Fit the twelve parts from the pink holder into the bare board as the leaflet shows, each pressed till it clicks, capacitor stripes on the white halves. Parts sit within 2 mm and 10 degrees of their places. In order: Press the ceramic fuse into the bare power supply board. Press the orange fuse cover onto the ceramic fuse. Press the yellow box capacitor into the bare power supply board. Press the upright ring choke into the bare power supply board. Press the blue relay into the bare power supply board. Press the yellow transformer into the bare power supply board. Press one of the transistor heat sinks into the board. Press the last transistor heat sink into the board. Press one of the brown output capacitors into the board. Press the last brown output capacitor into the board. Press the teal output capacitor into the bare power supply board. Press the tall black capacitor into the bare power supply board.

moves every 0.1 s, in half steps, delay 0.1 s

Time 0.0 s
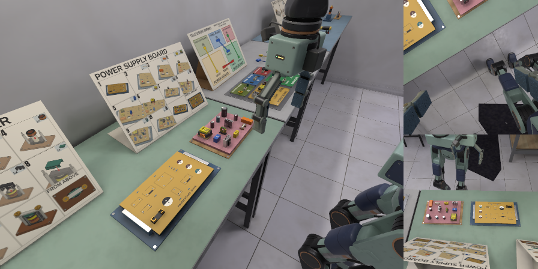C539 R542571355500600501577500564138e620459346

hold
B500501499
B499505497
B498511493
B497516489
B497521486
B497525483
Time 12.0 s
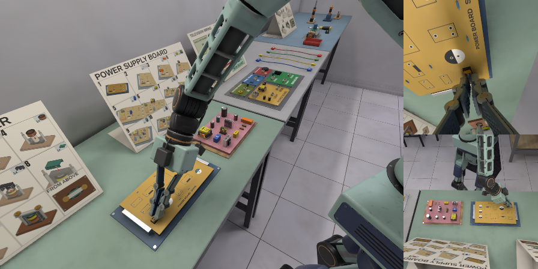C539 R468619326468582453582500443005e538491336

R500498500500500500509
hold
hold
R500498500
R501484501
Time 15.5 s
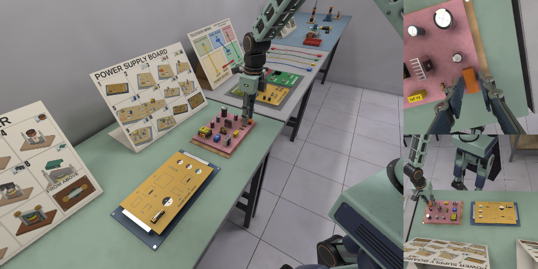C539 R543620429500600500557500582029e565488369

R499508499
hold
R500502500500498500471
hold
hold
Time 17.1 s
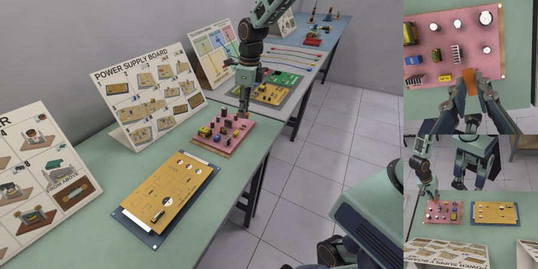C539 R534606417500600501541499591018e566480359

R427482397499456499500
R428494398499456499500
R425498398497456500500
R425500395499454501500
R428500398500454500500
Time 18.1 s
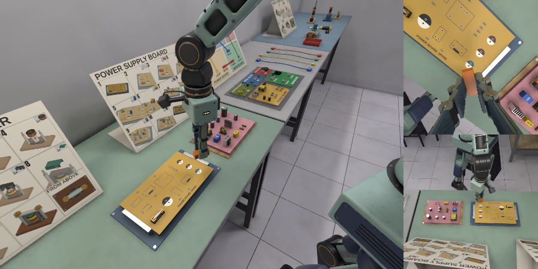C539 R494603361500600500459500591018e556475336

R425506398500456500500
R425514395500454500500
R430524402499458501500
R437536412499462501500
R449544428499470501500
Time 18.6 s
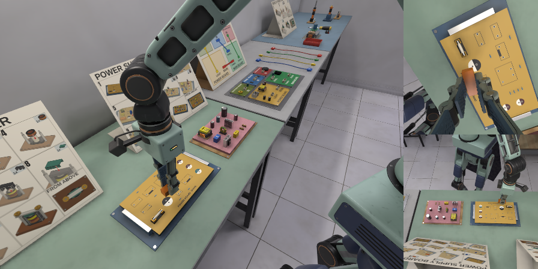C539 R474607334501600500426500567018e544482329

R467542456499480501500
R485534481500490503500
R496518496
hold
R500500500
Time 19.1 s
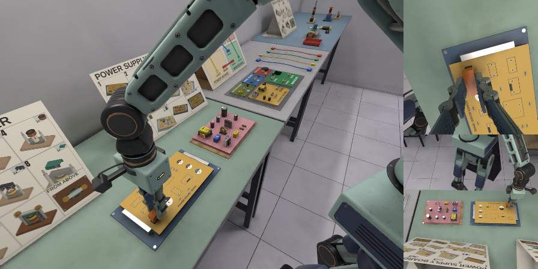C539 R467615325500600500418500557018e536490326

hold
hold
R497502500
R496506499
R497512500
R500512500
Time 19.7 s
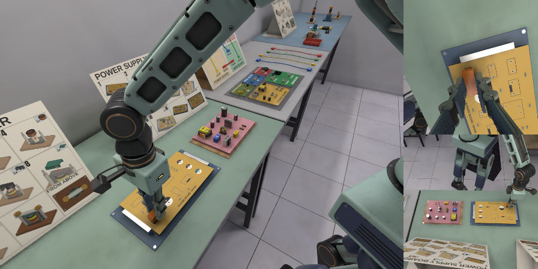C539 R467616325500600500418500557018e536491326

R500510500
R500510500
R500510500
R500508500
R500504500
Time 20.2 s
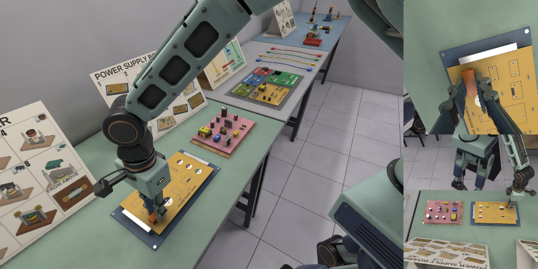C539 R467619325500600500418500557018e535492326

hold
hold
R500512500
R500520500
hold
hold
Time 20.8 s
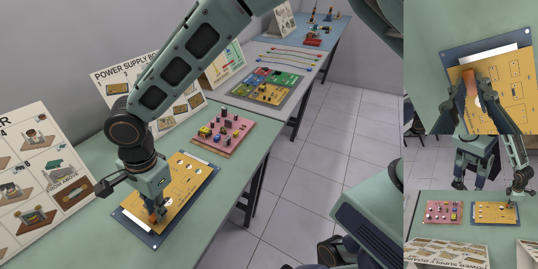C539 R467620325499600500418499557018e534493326

R500506500
R500496500
R500494500
hold
hold
R500494500500500500510
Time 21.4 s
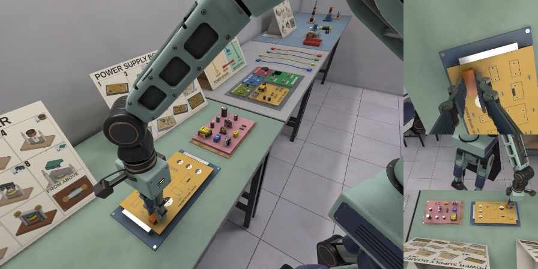C539 R467620325500600500418500557018e534492326

R500494500500500500508
hold
R500500500
R500494500
R500478500
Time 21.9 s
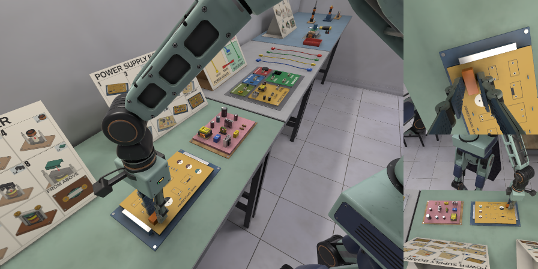C539 R467619325500600500418500557026e535492326

R506460508500500500496
R516450523
R537452548
R558458578e552454529
R573470598e554458536
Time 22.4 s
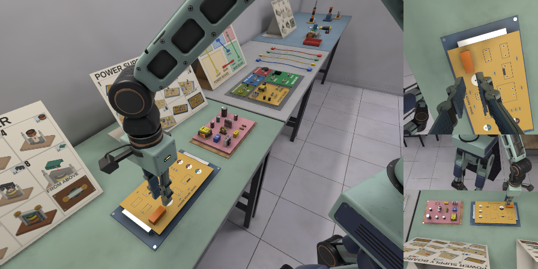C539 R472608333499600501418499557022e541485328

R578482605e554466542
R578492605e548474542
R579498606
R579500606
R579500606
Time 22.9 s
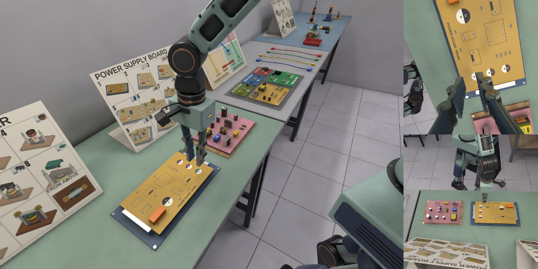C539 R494604361499600500418499557022e556476339

R578500605
R579502606
R578508605
R579516606
R575528599
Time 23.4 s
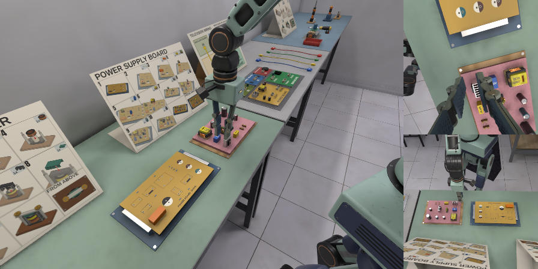C539 R515605390500600500418500557022e567474351

R563540585
R548546566
R526540537500500500500
R511528515
hold
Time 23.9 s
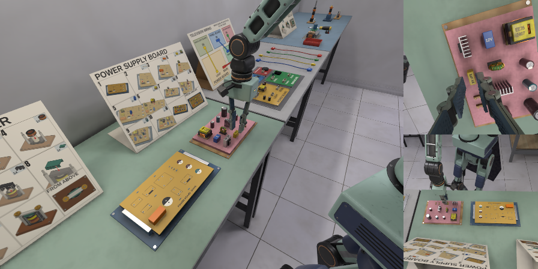C539 R529615407500600499418500557022e572480364

hold
hold
hold
R499510499
R497518500
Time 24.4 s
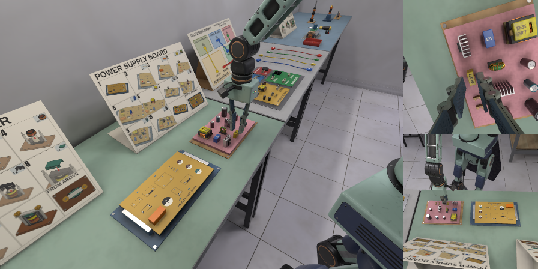C539 R529616407500600500418500557022e571481365

R497522500
R499518501
R500512500
R500508500
R500504500
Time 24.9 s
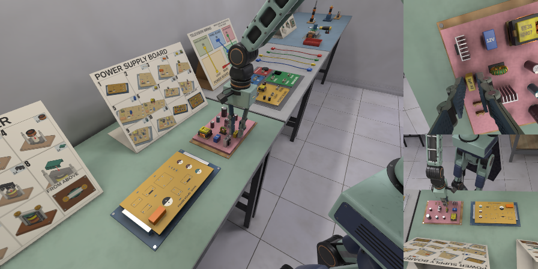C539 R528621407500600500418500557022e569484367

R500502500500502500478
hold
hold
hold
R500498500
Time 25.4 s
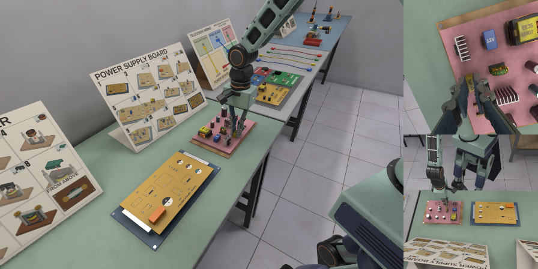C539 R528621407500600500418500558011e569484367

R500484500
R497466494e503480479
R479442475
R459428454
R436430430
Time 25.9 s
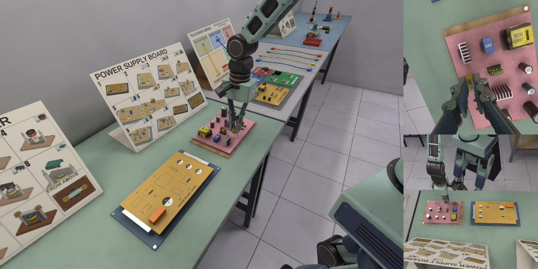C539 R525612403499600500418499558011e570480363

R423448415
R414468407
R410482403500498500500
R408494402
R410498400
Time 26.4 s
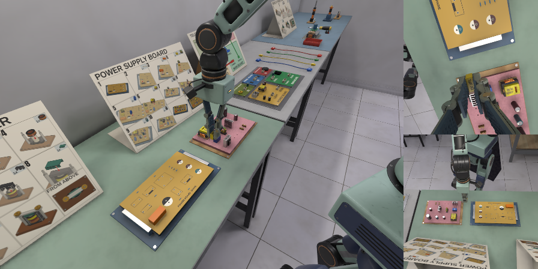C539 R503601380500600501418500557011e564475349

R413500403
R411500404
R410500403
R411504404e445530457
R410510400
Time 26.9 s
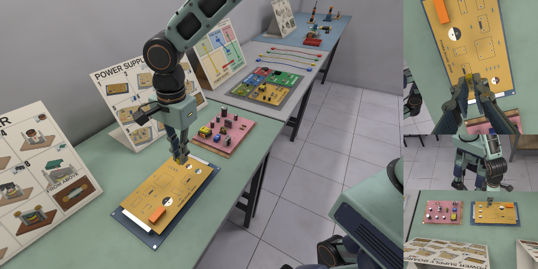C539 R479601354500600500418500557011e551480339

R414522404
R426544421
R441564437
R466560463
R485542486
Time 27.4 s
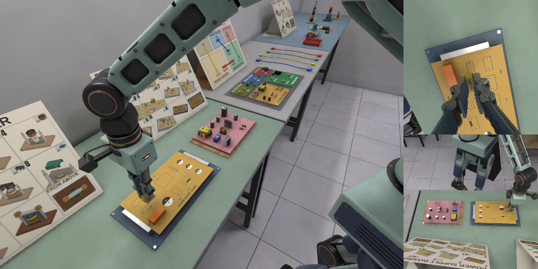C539 R460611333501600500418501557011e534494329

R496520499
hold
hold
R501500501
hold
R499504501
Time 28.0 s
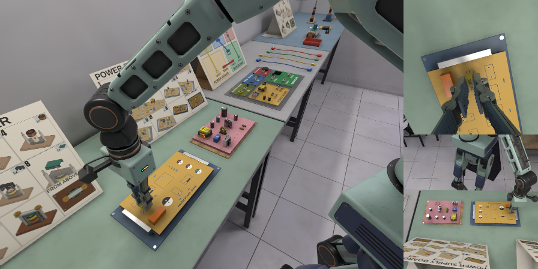C539 R458616331500600500418500557011e532497328

R497506500
R499510501
R500510500
R500510500
R500510500
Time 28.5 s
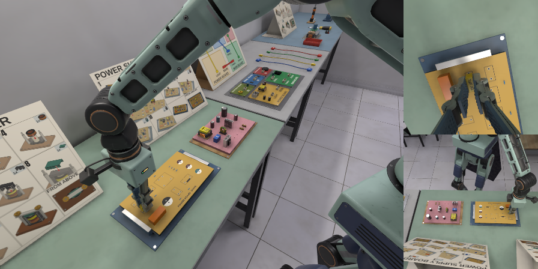C539 R458618331500600500418500557011e531498329

R500508500
hold
hold
R500512500
R500518500
R500520500
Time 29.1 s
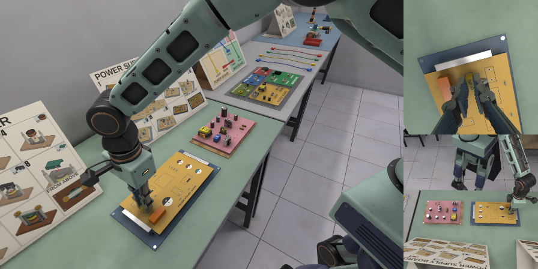C539 R458619331499600500418499557011e530499329

R500518500
R499506501
R500496500
R500494500
hold
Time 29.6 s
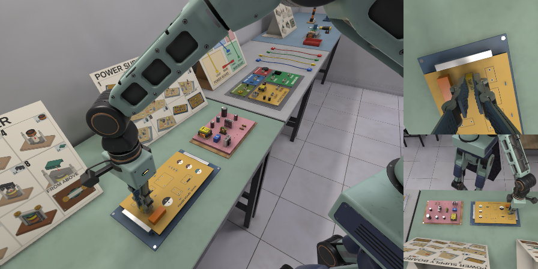C539 R458619331500600500418500557011e530499329

hold
R500494500500500500510
R500494500500500500508
hold
hold
R501492501
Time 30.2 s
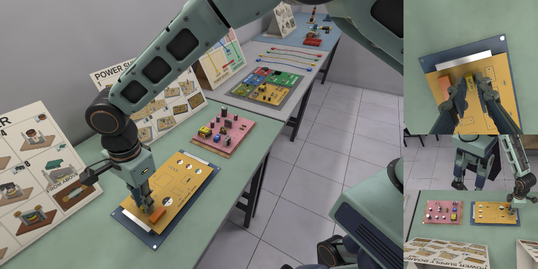C539 R458619331500600500418500557019e531498329

R501476501
R503462503
R505454507500504500500
R519456526500514500500
R539466555500530500500
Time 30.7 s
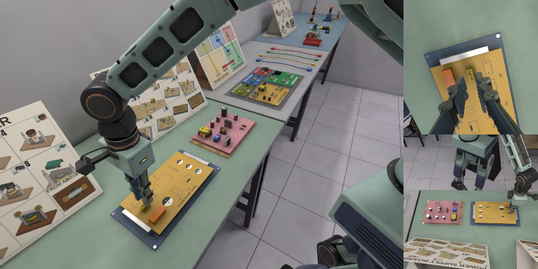C539 R459610332500600500419500559019e533494329

R558478581499546499500
R570488598499556499500
R576494606500560500500
R578498610501560499500e535474524
R578500610501560499500e531480526
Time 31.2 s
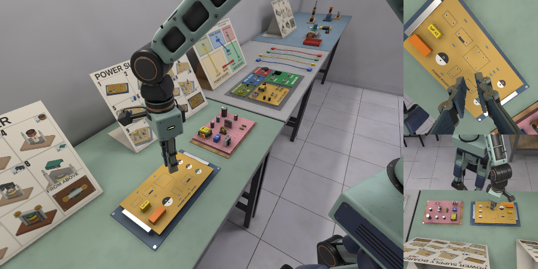C539 R477606357499600500455500589019e544484336

R578502610499562499500e529486530
R578500610500562500500
R578500607501560499500
R579502609501560499500
R576508609500560500500
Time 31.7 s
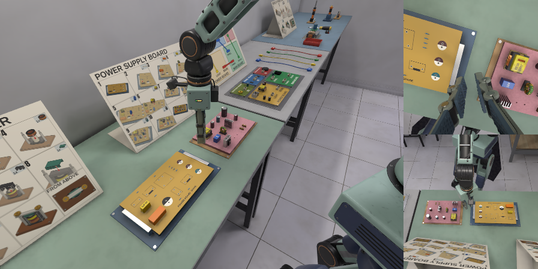C539 R498606387500600500512500599019e552480344

R572516602500556500500
R564522592500552500500
R552528573501540499500
R534528545501526499500
R513520518
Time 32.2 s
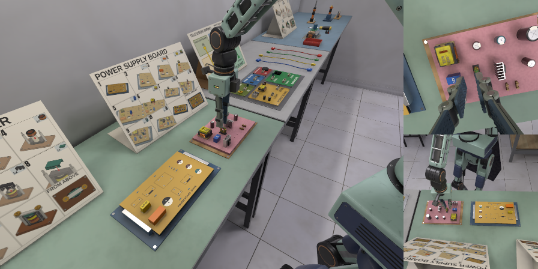C539 R516611410500600500554500584019e556484355

R503508506500504500500
hold
hold
hold
R500512500501498499500
